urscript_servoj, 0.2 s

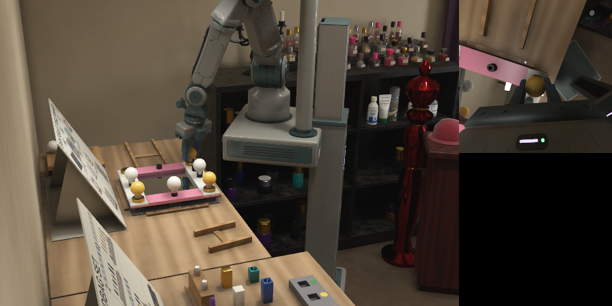R joints -90 35 -40 144 51 13 40, 276 215 67, 17 -12 -98, -57 -82 0, 37. Torso joints 558. Base. Camera -248 1867 760, 22 -90 -37, -97 -23 0
servoj([-1.5699, 0.6121, -0.7031, 2.5085, 0.8922, 0.2225, 0.6902])
rq_move(170)
set_torso([0.558])
set_base([0.000, 0.000, 0.0000])

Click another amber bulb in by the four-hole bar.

servoj([-1.5791, 0.6217, -0.7133, 2.5004, 0.8842, 0.2394, 0.6988])
rq_move(146)
set_base([0.000, 0.000, 0.0003])
